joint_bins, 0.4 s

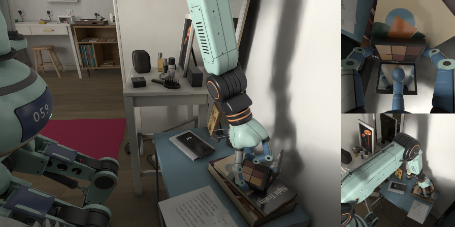R joints 2 63 86 -105 20 77, 589 -103 546, 40 -34 -85, 87 44 23, 87, tips 0 -68 145, 57 34 147, 18 -10 95. Torso joints 158. Camera 308 -437 917, 9 87 -48, 99 -10 1

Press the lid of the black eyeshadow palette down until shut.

130 113 137 149 123 109 157 128 128 128 128 126 128 128 128 128 128
